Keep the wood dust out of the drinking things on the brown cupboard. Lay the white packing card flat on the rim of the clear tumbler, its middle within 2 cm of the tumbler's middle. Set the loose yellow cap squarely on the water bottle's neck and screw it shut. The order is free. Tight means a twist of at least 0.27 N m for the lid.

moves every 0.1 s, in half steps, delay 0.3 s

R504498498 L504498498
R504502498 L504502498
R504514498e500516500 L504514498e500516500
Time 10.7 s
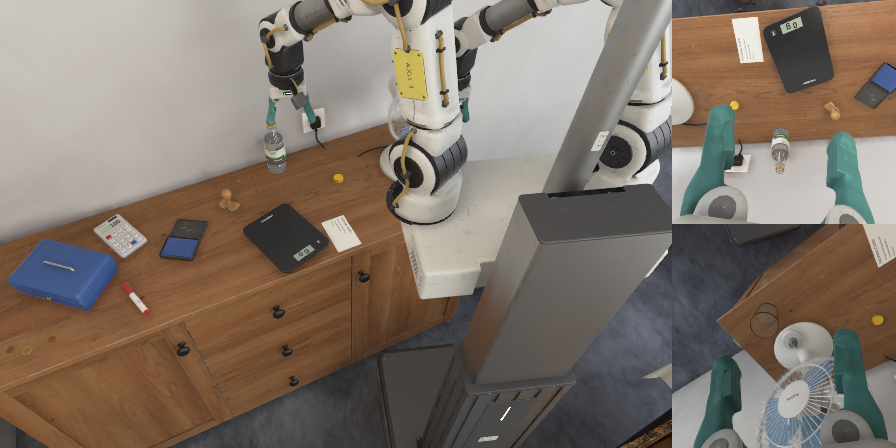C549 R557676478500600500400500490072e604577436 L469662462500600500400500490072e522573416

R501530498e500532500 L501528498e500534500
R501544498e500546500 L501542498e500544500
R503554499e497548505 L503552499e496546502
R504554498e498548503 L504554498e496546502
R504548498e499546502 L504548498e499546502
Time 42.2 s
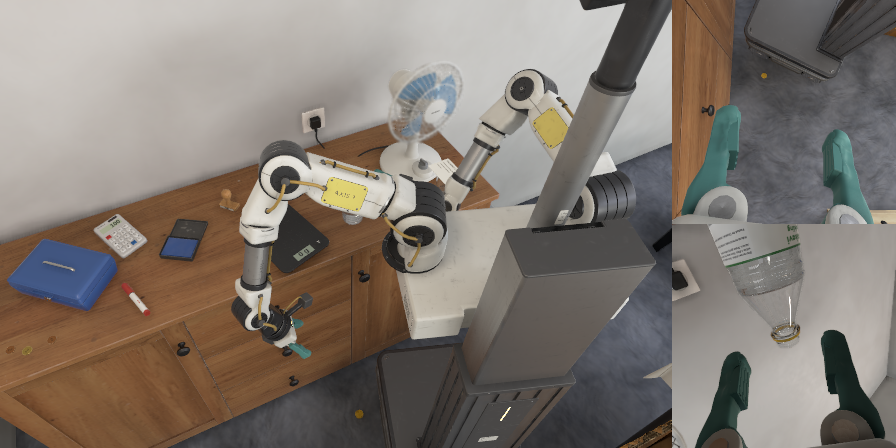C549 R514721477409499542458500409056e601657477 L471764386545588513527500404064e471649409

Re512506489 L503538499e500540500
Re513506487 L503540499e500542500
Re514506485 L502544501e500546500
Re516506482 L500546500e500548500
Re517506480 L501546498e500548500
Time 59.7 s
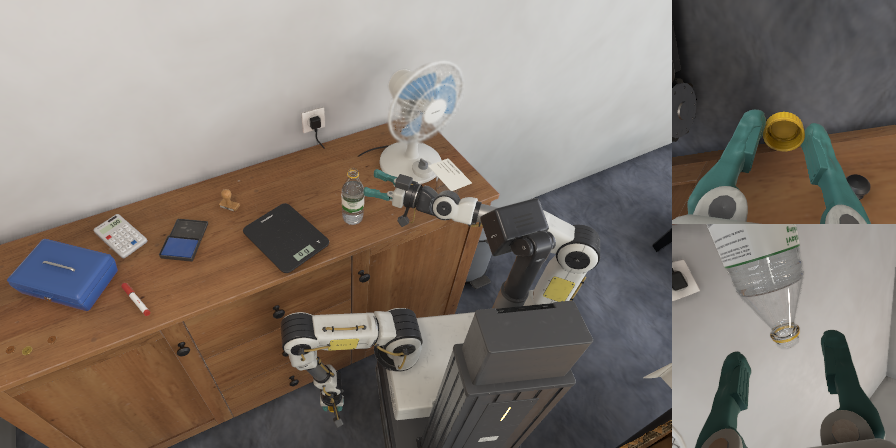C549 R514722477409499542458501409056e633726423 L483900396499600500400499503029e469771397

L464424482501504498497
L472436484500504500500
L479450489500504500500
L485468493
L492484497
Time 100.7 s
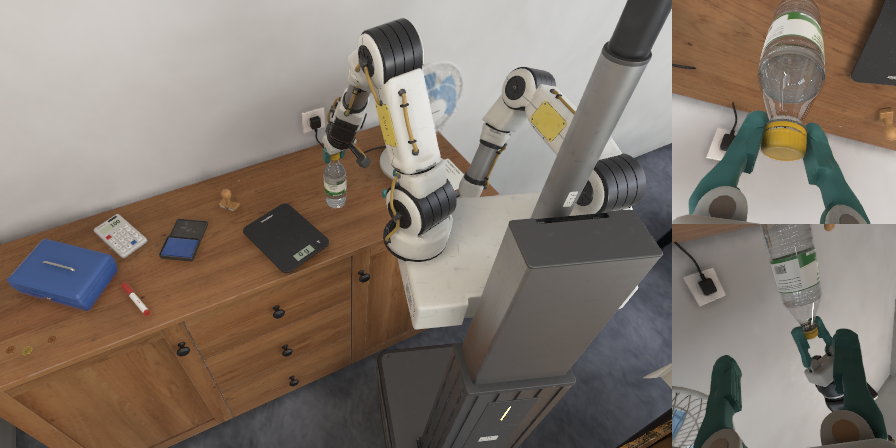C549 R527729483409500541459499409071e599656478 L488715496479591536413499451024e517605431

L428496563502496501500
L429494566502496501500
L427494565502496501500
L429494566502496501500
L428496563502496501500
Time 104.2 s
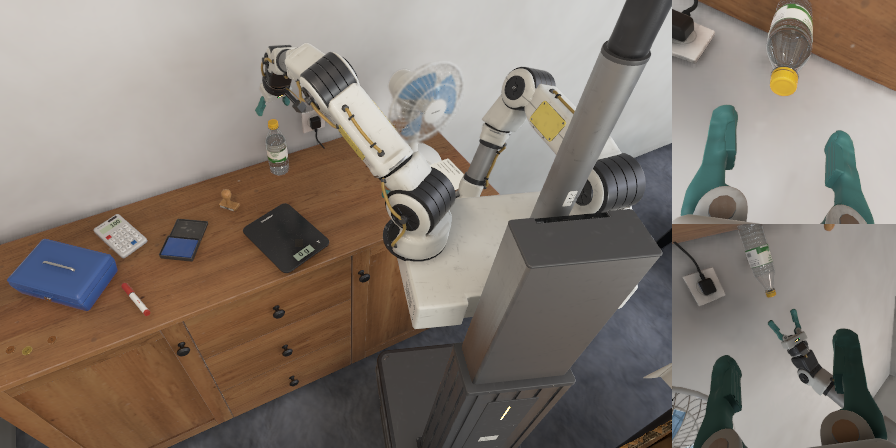C549 R526729483409500541459499409071e599656478 L449697529476590535417499444072e493625442

L505490496
hold
hold
hold
hold
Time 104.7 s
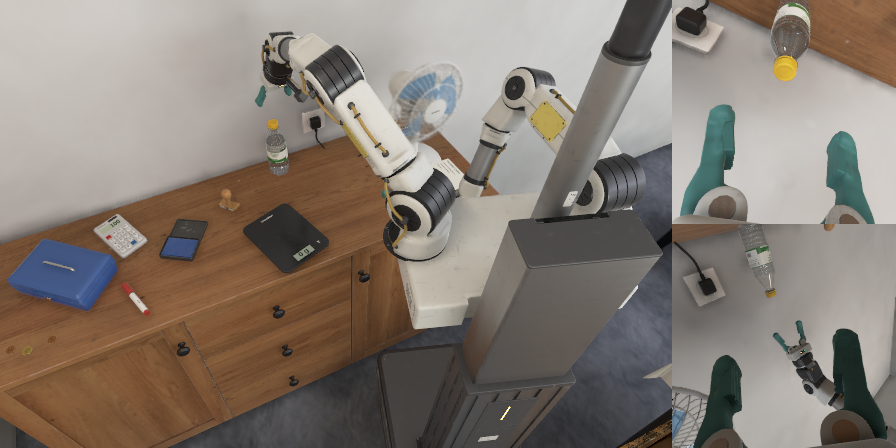C549 R526729483409500541459499409071e599656478 L450691527476591535417500444072e494622440

hold
hold
hold
hold
hold
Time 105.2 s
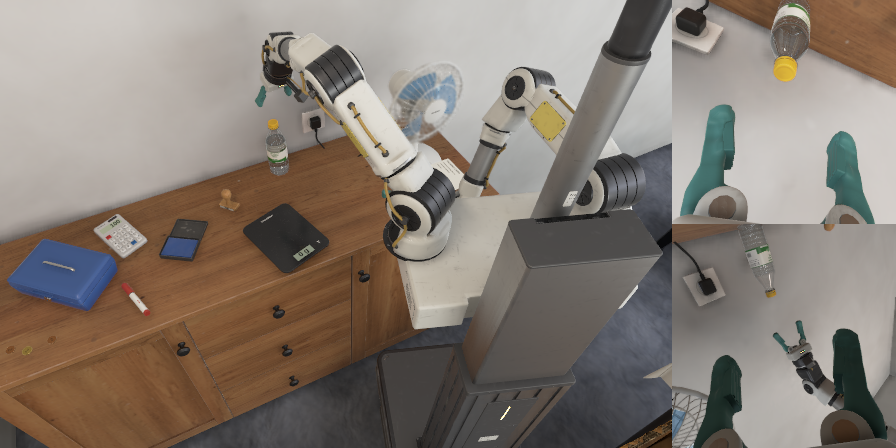C549 R526729483409500541459499409071e599656478 L450691527476591535417500444072e494622440

hold
hold
hold
hold
hold
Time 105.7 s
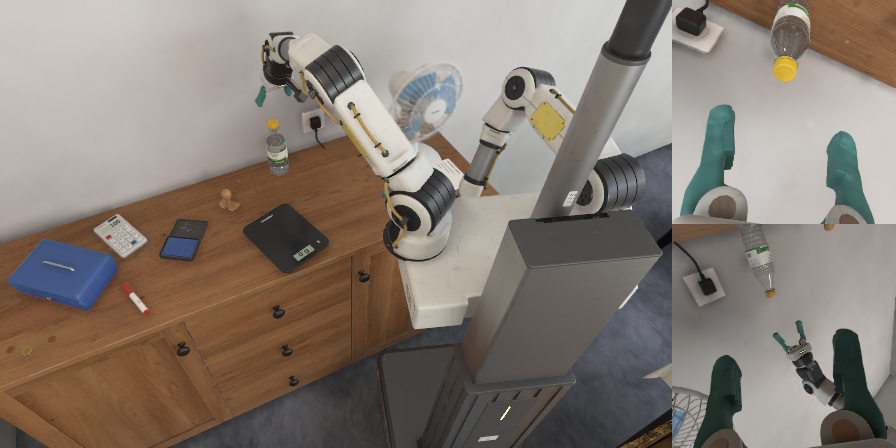C549 R526729483409500541459499409071e599656478 L450691527476591535417500444072e494622440

done
